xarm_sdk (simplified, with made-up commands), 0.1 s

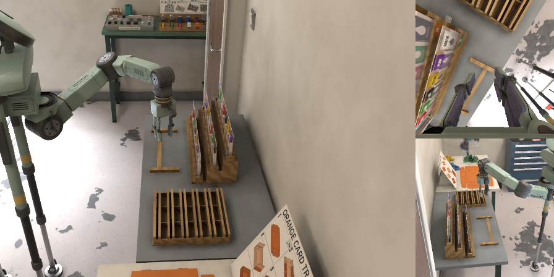R 681 -143 201, 1 0 -100, -95 -30 -1, 40. Base. Camera 439 -1566 1108, 24 81 -54, 97 -26 4
arm.set_servo_cartesian([681.0, -142.7, 201.4, -179.3, -0.1, -72.5])
arm.set_gripper_position(285)
base.move(0.0, 0.0, 0.0)

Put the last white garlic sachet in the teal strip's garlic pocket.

arm.set_servo_cartesian([678.9, -142.0, 201.8, -180.3, 0.0, -72.0])
base.move(0.1, -0.1, 0.0)
